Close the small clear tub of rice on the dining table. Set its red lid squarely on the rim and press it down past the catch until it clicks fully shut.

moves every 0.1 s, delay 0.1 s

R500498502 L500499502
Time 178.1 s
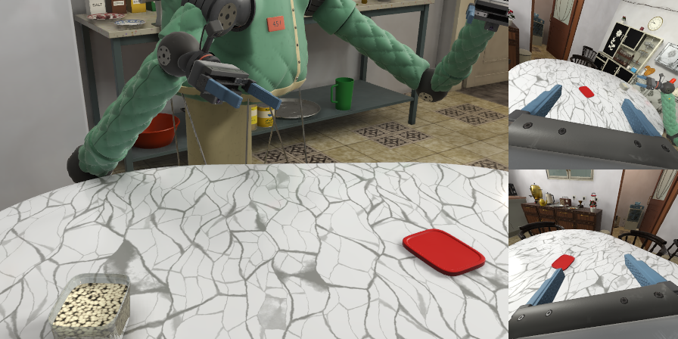C524 R502577487571527435441473424110e391647581 L641559580465517408407481531110e654635723

Re494493498
Re483483498
R499498501e476477498
Re476474498
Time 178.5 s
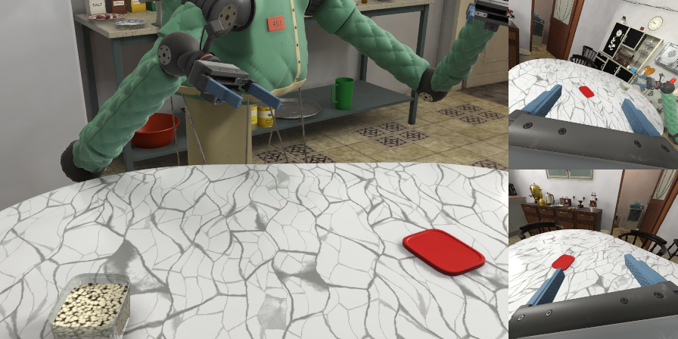C524 R502577487571527435441473424110e387644581 L641559580465517408407481531110e654634723

Re477473498 L500498501
Re479474497
Re480474497
Re481473497
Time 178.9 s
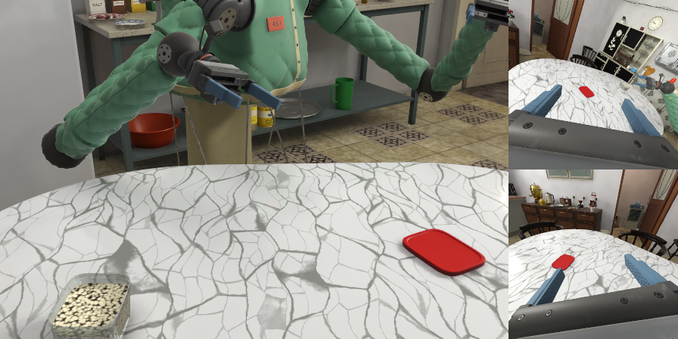C524 R502577487571527435441473424110e377633581 L641559580465517408407481531110e654634723

Re482472497
R500498502e484473497
Re484473497
Re486474497
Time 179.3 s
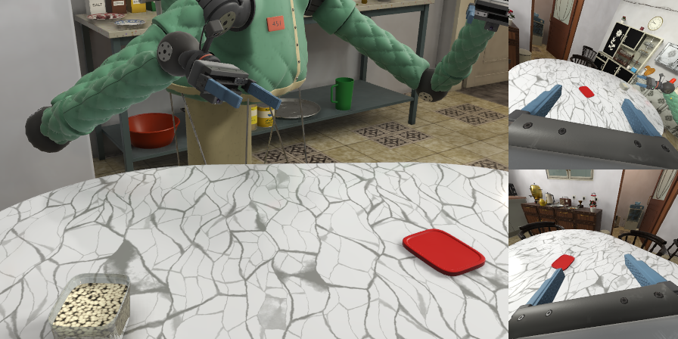C524 R502577487571527435441473424110e369622581 L641559580465517408407481531110e654634723

Re487474496
Re488474496
Re489474496
Re491475496
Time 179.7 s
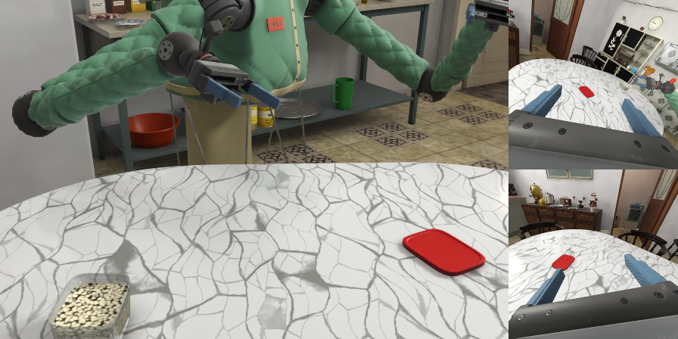C524 R502577487571527435441473424110e363611581 L641559580465517408407481531110e654635723

hold
hold
Re500495497
hold
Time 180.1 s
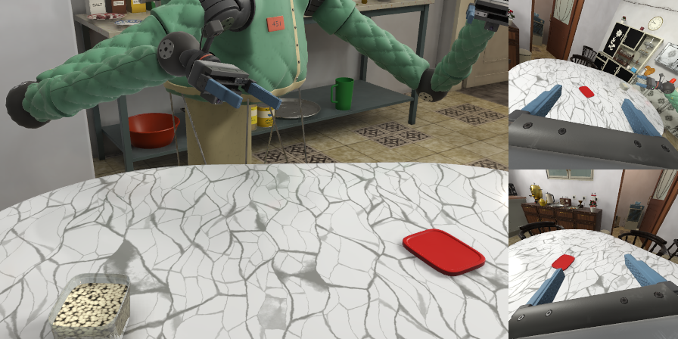C524 R502577487571527435441473424110e360605581 L641559580466517408407481531110e654634723

hold
hold
R510505501503503500500
R521512501507507501500
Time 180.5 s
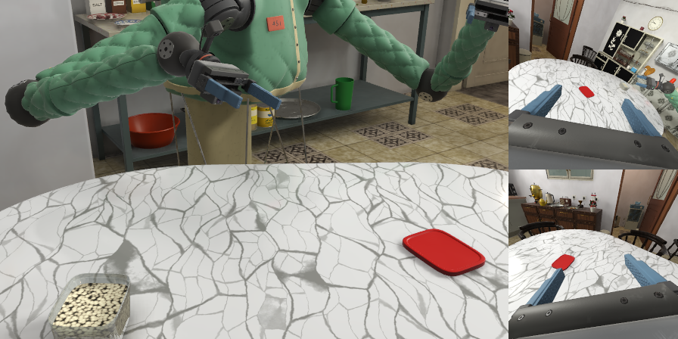C524 R502577487571527435441473424110e359604581 L641559580465517408407481531110e654634723

R530519502511510502500
R535522502513512502500e524475454
R536523502514513502500e524462450 L500498502
R536523502514513502500
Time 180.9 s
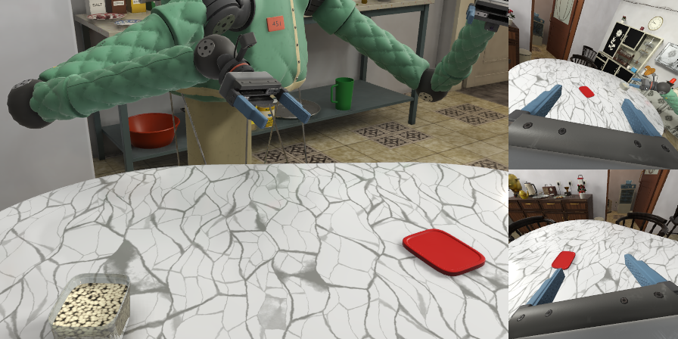C524 R516586486560540431430484430110e367600567 L641559579465517408407481531110e654634723

R534522503513512502500
R531521503512511502500
R528518503511510502500
R524516502509509502500 L499498502
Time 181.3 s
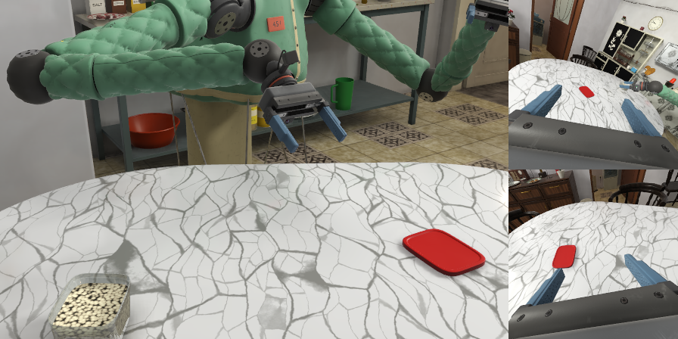C524 R531597487546555430419494442110e379578547 L641559579466517408407481531110e655634723

R522515502509508502500
R527518502508507501500e548425469
R533520502506505501500e558433470
R537523502504503501500e565443472
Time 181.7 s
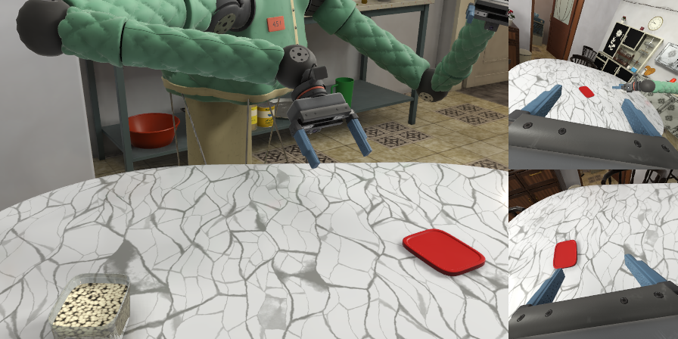C524 R542605487537564432412499452110e395549533 L641559580466517408407481531110e655634723

R541524501
R542527500
R544529500
R543529499e573482484
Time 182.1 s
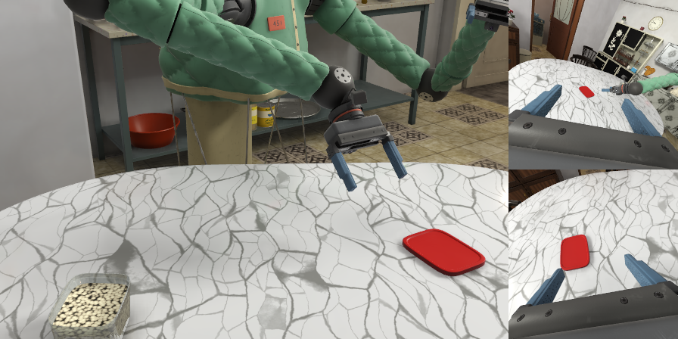C524 R560618486535566433411500454110e422529523 L641559580466517408407481531110e654634724

R538527498e573478490
R531524496e567480494
R524519496e557486497
R516517496e547491499
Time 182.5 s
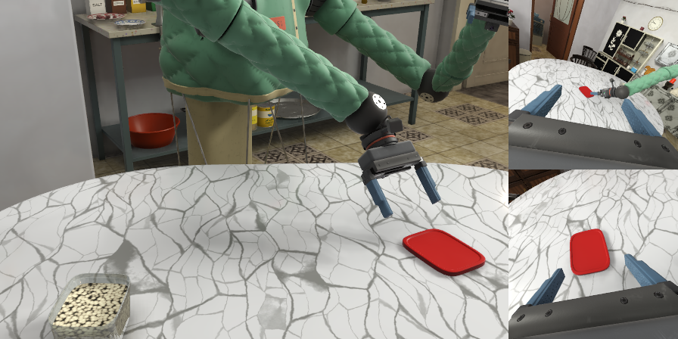C524 R576630484535566433411500454110e451520518 L641559580466517408407481531110e655634723

R509511496e530498499
R504506497e518504498
Re511504498
R500498501
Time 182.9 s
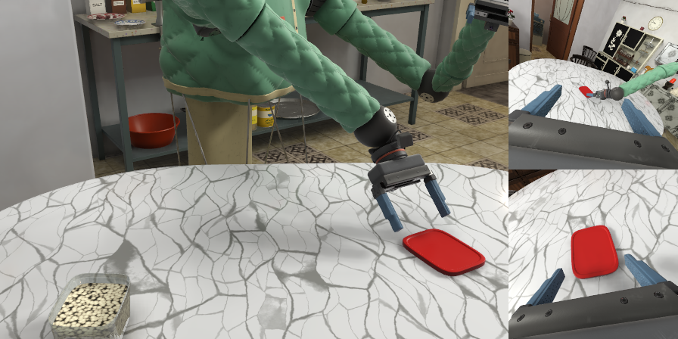C524 R580636482535566433411500454110e462518518 L641559580466517408407481531110e655634723

R500498501 L500499502
hold
hold
hold
R499496502
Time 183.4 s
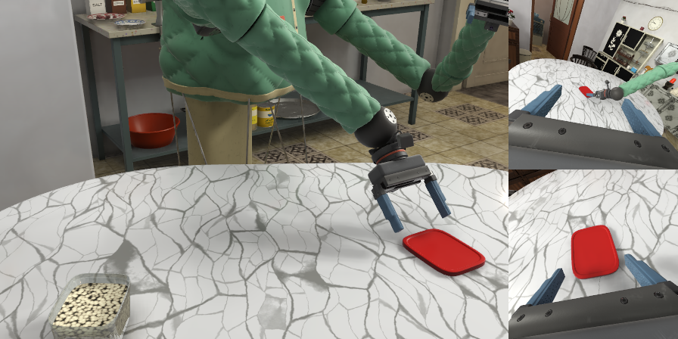C524 R580636482535566433412500453110e463518518 L641559580466517408407481531110e655634724

R499495502
hold
hold
hold
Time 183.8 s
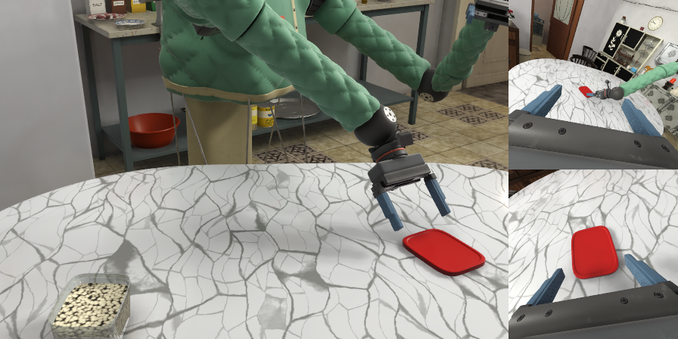C524 R580635482535566433412500453110e462518518 L641559580465517408407481531110e655634723

R503508495
R506516489
R509514483
R510507481
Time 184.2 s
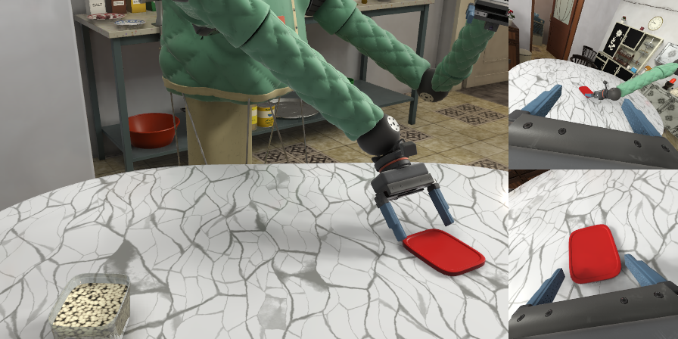C524 R582640479535566434411500453110e465520517 L641559580466517408407481531110e655634723

R510502481
R509500483
R507499488e518503500
R504499493e516502500
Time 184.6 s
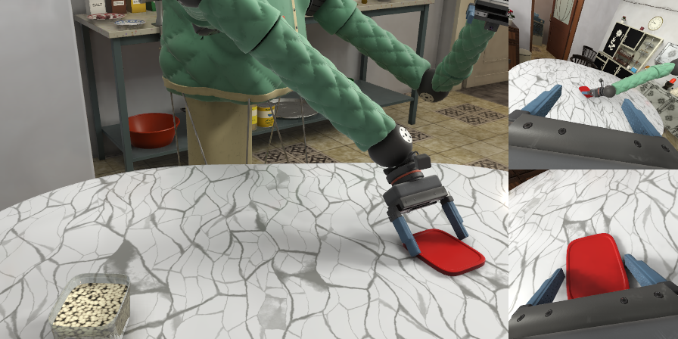C524 R586642470535566433412500453110e470522516 L641559580466517408407481531110e655634723

R502498497
R500498500
hold
R499498501500500500497
hold
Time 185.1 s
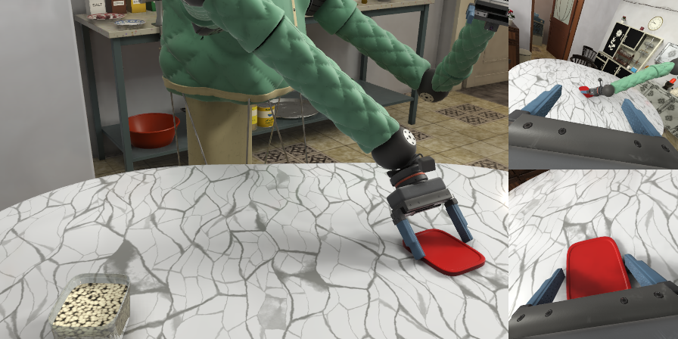C524 R587642469535566433412500453110e472522517 L641559580466517408407481531110e655634724

hold
R500498501500500500497
hold
hold
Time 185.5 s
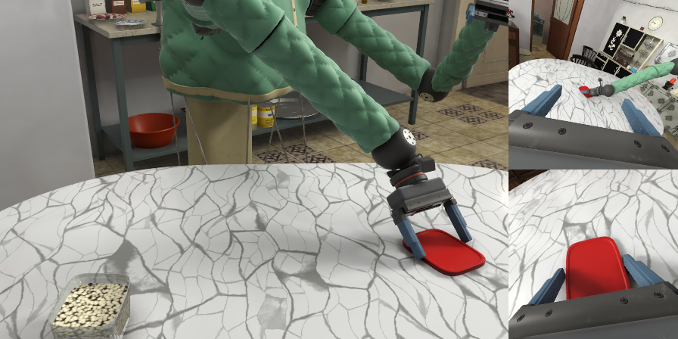C524 R587642469535566434412500453106e472522517 L641559580466517408407481531110e655634724

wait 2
R497486500
R493473498
R482464495500502500500
R470463492500505500500e476483506
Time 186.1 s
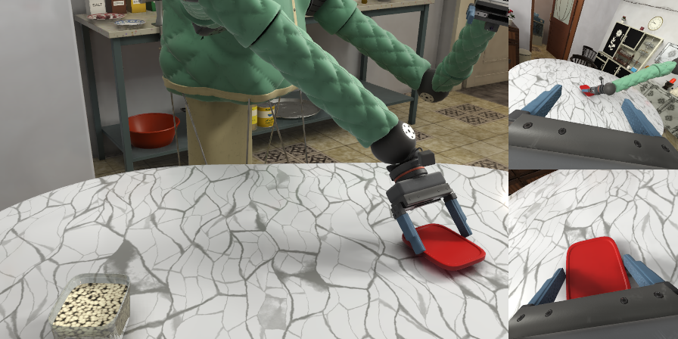C524 R586637468535566434412500453106e469519517 L641559579465517408407481531110e655634723

R461467487500506500500e470487506
R456474485500506500500e466494505
R452480483500506500500e463498505
R451485483500506500500
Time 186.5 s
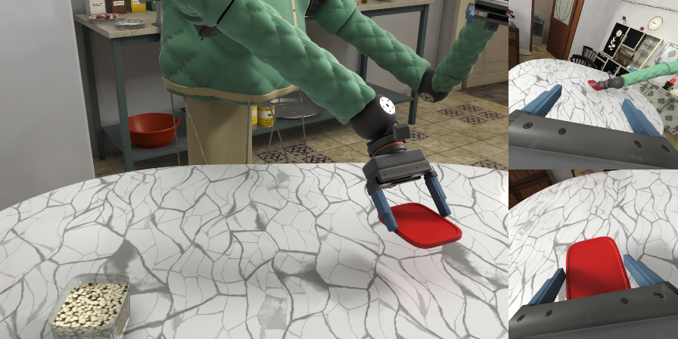C524 R570623462530566431408500461106e451513520 L641559580466517408407481531110e655634723

R449487482499506500500
R448489482499506500500
R448491483500506501500e464511507
R448493483500507501500e466511508
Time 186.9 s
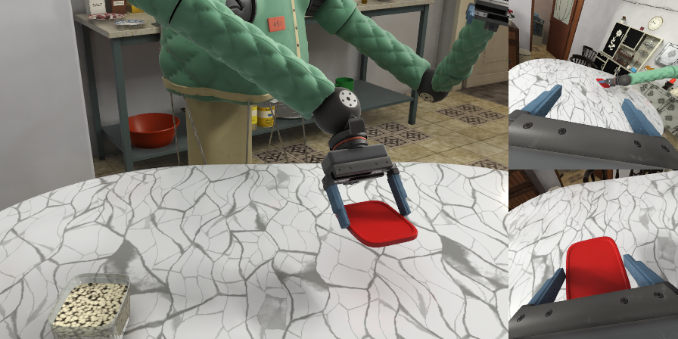C524 R548618454524566429405501468106e430516524 L641559580465517408407481531110e655634723

R448494482499507500500e465515509
R448495482499506500500e465519510
R450496483500506500500
R454496485500505500500
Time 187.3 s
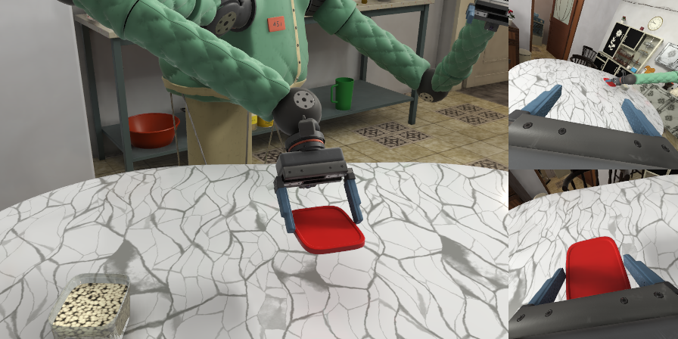C524 R525617446517566427403500477106e410525530 L641559580465517408407481531110e655634723

R457497487500505501500e476519509
R461498488500505501500e490495507
R461497488499505500500e502470506
R457495486499505500500e503466507
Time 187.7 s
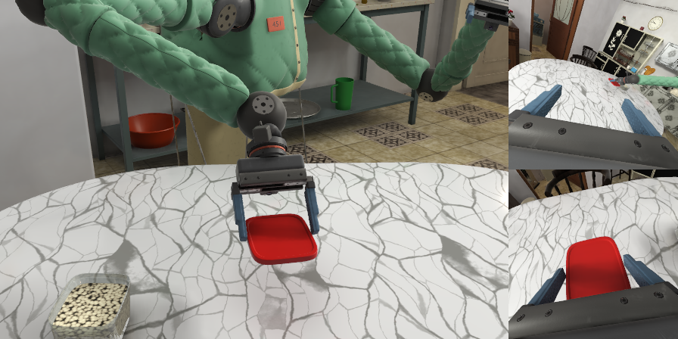C524 R507617440512567426401500484106e396532535 L641559580466517408407481531110e655634724

R451497485500506501500e498477508
R448499484500506501500e495486508
R447499483500506500500e496489507
R449500484500506500500e497490506
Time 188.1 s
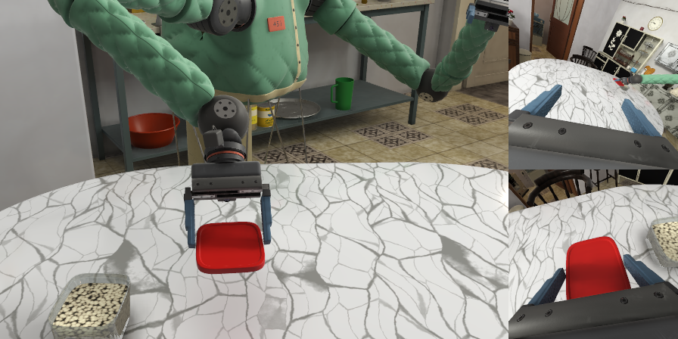C524 R486617432505566425400500493106e395517540 L641559580465517408407481531110e655634724

R450500484500506500500e498493504
R450499484500505501500e498496503
R450500484500504501500e497498503
R452501485500503500500e499499501
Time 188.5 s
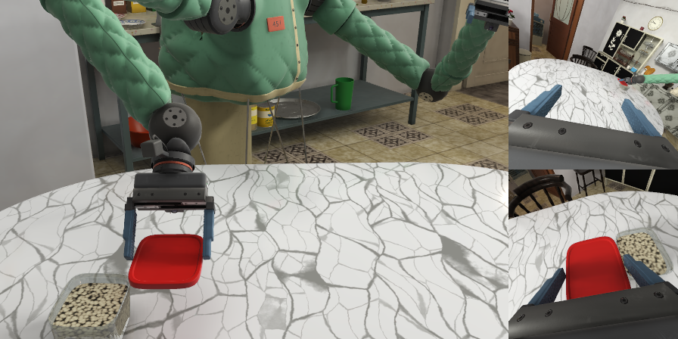C524 R464617424499566425400500501106e393510545 L641559580465517408407481531110e655634724

R456501486e500500500
R464502489e500505498
R472503492e500508496
R481503495499501500500e501509495
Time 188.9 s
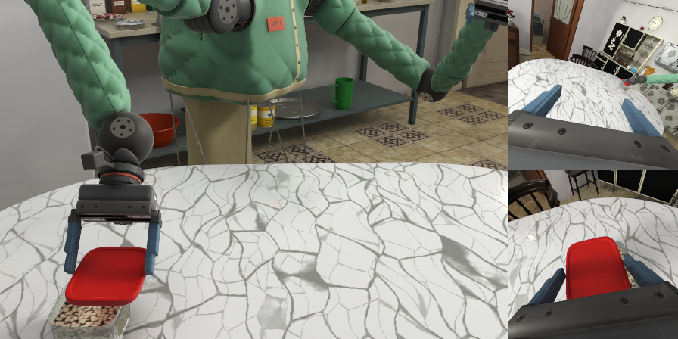C524 R444619418498566425400500503106e391508547 L641559580465517408407481531110e655635724

R489502497e501509495
R495501500e502509494
R498498501500500501500e502507495
hold
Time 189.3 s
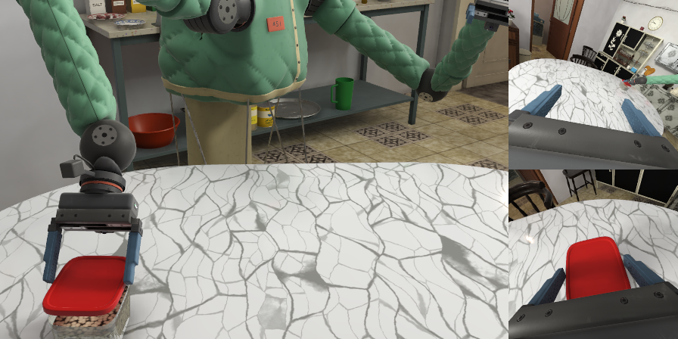C524 R439621416497566425400500504106e391509547 L641559580465517408407481531110e655634724

hold
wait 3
R501498502
hold
hold
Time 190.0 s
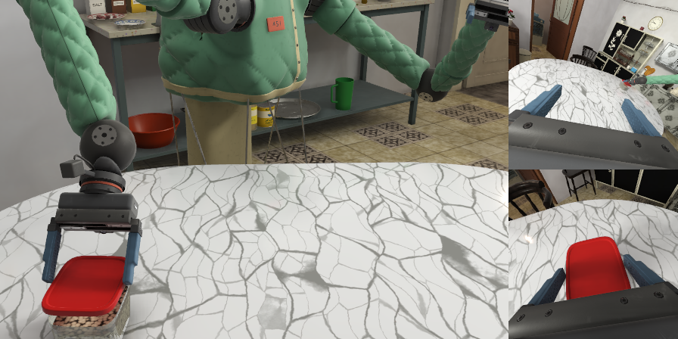C524 R439621416497566425400500504106e391509547 L641559580465517408407481531110e655634724

hold
R500503502
R500509502
R499510501
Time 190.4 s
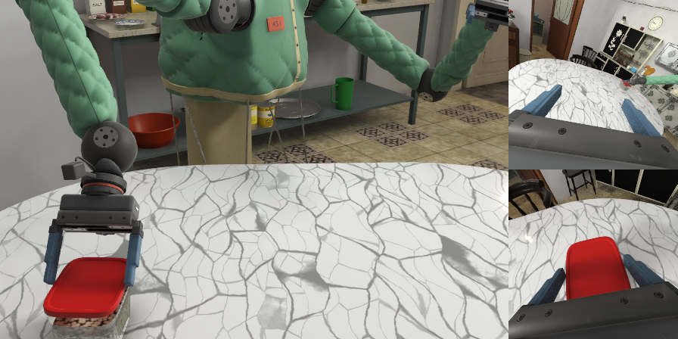C524 R439623416497566425400500504106e390510547 L641559580466517408407481531110e655634724

R499508501
R500506502
R500505502500500500504
hold
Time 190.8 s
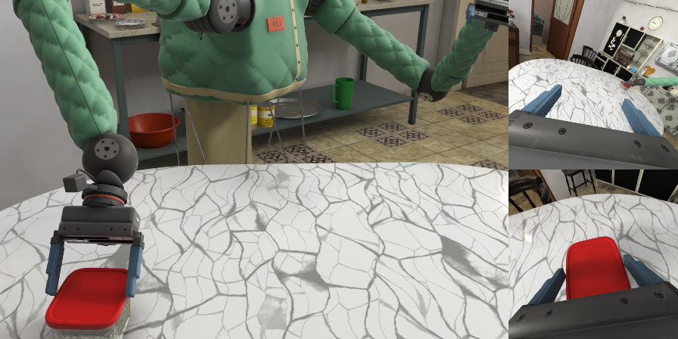C524 R439627416497566425400500504106e389514546 L641559580465517408407481531110e655634724

hold
hold
hold
R500491502
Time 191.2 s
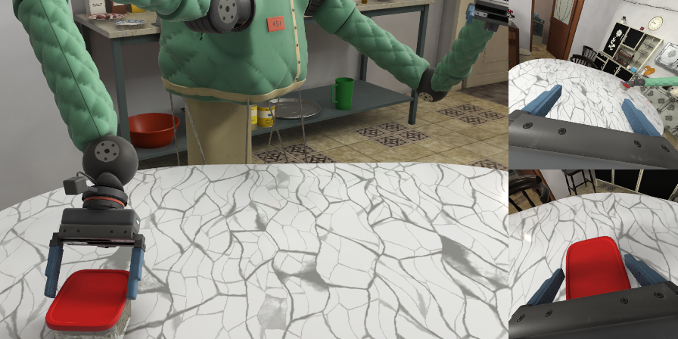C524 R439628416497566425400500504110e389515545 L641559580465517408407481531110e655634724

R500485502e505495498
R500488502e505498497
Re504503496
hold
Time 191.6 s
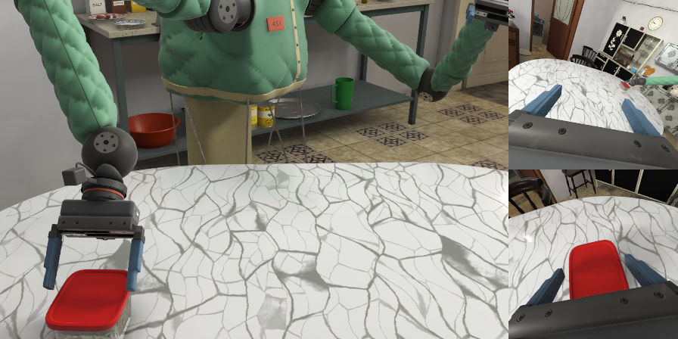C524 R439624416497566425400500504110e390512546 L641559580465517408407481531110e654634724

hold
hold
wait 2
R499497502
R499497501
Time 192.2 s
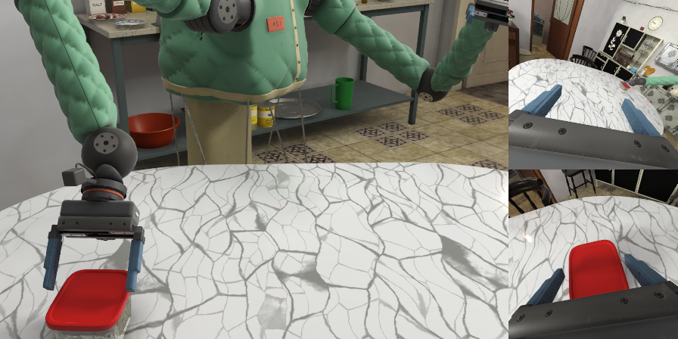C524 R439624416497566425400500504110e390511546 L641559580465517408407481531110e655634724

hold
hold
hold
R500498502499500500468
hold
